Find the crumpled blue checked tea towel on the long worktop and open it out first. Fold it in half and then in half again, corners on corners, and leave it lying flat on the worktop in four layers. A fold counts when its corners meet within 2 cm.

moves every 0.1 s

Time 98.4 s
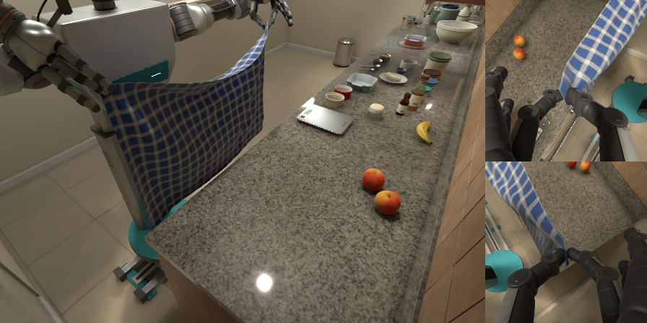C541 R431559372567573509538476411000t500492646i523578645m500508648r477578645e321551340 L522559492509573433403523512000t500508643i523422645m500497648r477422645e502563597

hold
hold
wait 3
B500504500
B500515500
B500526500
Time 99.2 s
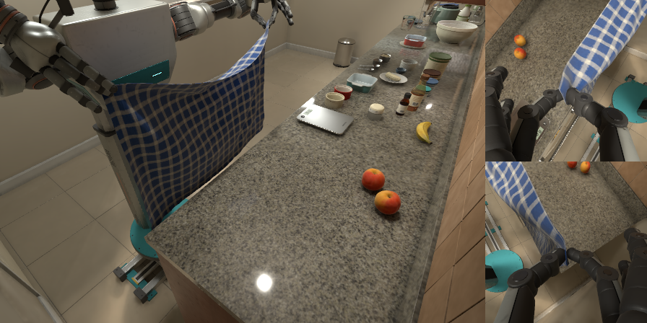C541 R432559373568573510538477410000t500492646i523578645m500508648r477578645e323551342 L523558493510574433404524512000t500508643i523422645m500497648r477422645e503563599

B500528500
B500518500
hold
hold
hold
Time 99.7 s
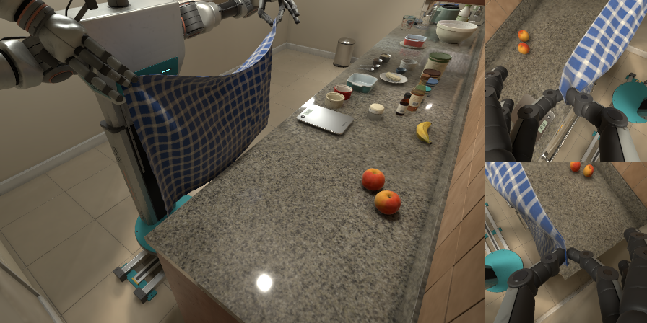C541 R437559379567573509538476410000t500492646i523578645m500508648r477578645e328551348 L528559499509573433404523512000t500508643i523422645m500497648r477422645e508563606

R497501496
hold
hold
hold
hold
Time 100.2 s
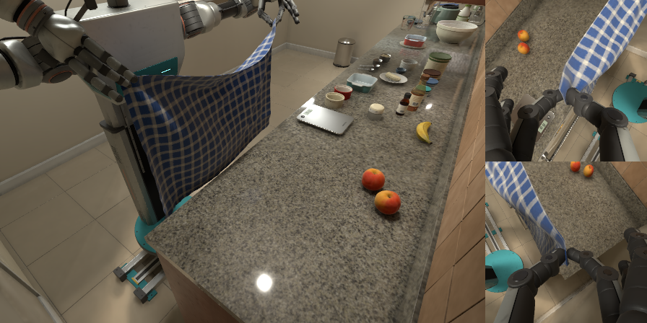C541 R438558380567574509538476411000t500492646i523578645m500508648r477578645e328551348 L529559500509573433403523512000t500508643i523422645m500497648r477422645e508563605

hold
hold
hold
hold
hold
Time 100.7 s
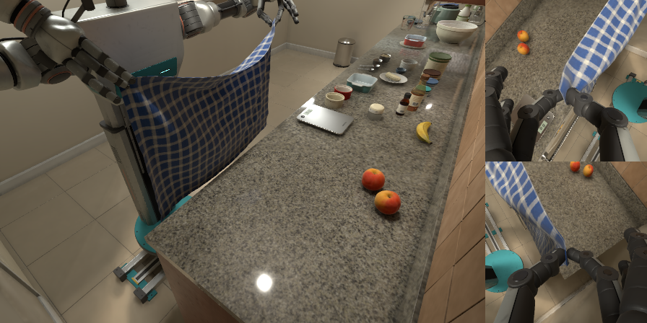C541 R438559380567573509538476411000t500492646i523578645m500508648r477578645e327551348 L528559500509573433403523512000t500508643i523422645m500497648r477422645e508563605

hold
hold
hold
hold
hold
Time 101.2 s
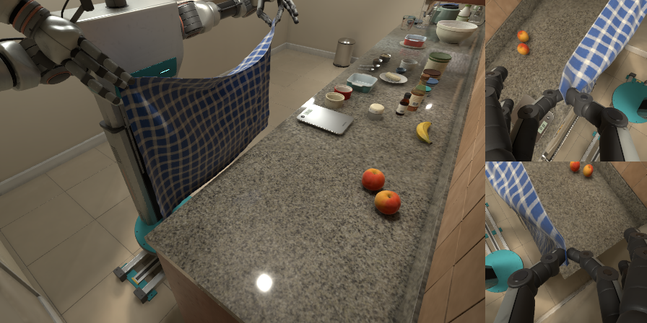C541 R437559380567573509538476411000t500492646i523578645m500508648r477578645e327551348 L528559499509574433404523512000t500508643i523422645m500497648r477422645e508563605

hold
hold
hold
hold
hold
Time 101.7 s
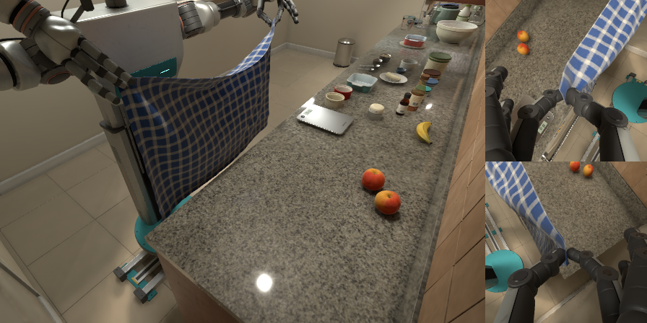C541 R437559379567573509538476410000t500492646i523578645m500508648r477578645e327551348 L528559499509574433404523512000t500508643i523422645m500497648r477422645e508563605

hold
hold
R499505498 L499505499
R497512496 L498511498
R494521493 L497521496
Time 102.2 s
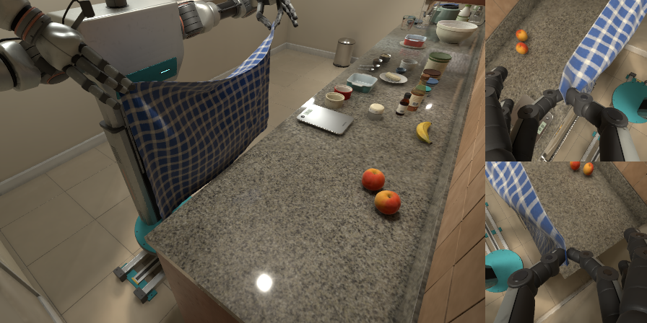C541 R437562378567573509538477410000t500492646i523578645m500508648r477578645e326553348 L528562499509574433404523512000t500508643i523422645m500497648r477422645e507564606

R492529490500500501500 L496529494501500500500
R494537486500501501500 L498536492501499500500
R499541482500502501500 L504540488
R510541479500503501500 L513540483501497500500
R520539477500504501500 L522538479501495500500
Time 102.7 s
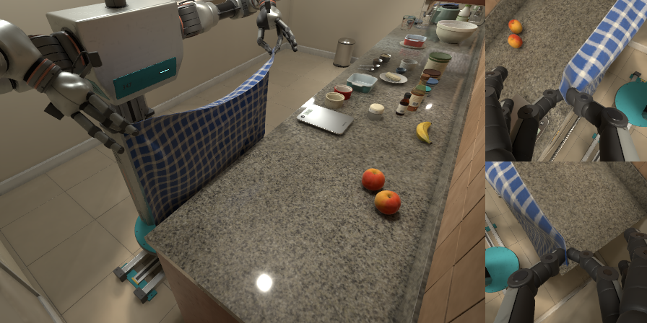C541 R437583369566574507535477409000t500492646i523578645m500508648r477578645e320561351 L530582492511575435403523509000t500508643i523422645m500497648r477422645e506566607

R530536474500506501500 L531537475501494500500
R536535472500507501500 L536536473501494500500
R538535472500507501500e532489486 L538535472501493500500
R538534473499508500500 L538534472500493500500
R538533473499508500500 L537534472500493500500e524496471
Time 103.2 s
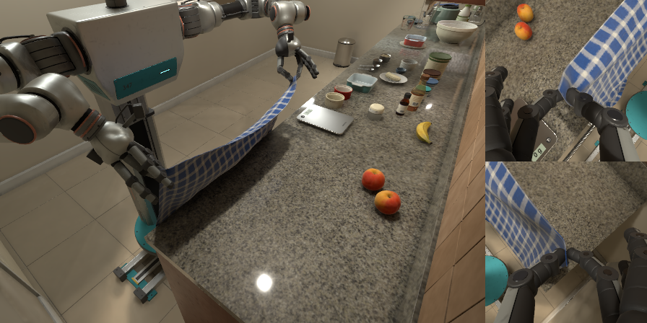C541 R456603354565576499524478406000t500492646i523578645m500508648r477578645e334558344 L549602477518576437402522499000t500508643i523422645m500497648r477422645e518564595

R538534473500507501500 L537534472501492499500
R538533472499507500500 L538532472501492499500
R538531472499507500500 L538532472500493500500
R538528472500507500500 L538529472500493499500
R538525473499506499500 L537525472500494499500
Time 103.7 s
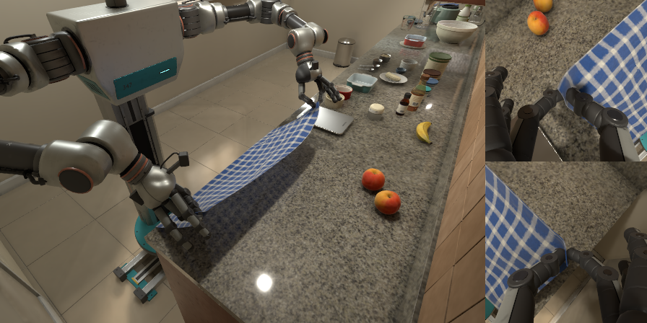C541 R477620339564577492513479403000t500492646i523578645m500508648r477578645e356558339 L570620462525577441403522487000t500508643i523422645m500497648r477422645e531565577

R537522473499506498500e539505497 L537522473499494499500e518505464
R537520473499506498500e539505499 L537521473499494499500e515504464
R537519473499505498500e539508501 L537520473499495499500e512507462
R537520474500505499500 L537520473499495499500e511509463
R537520473500506499500 L537520472498494498500e510512460
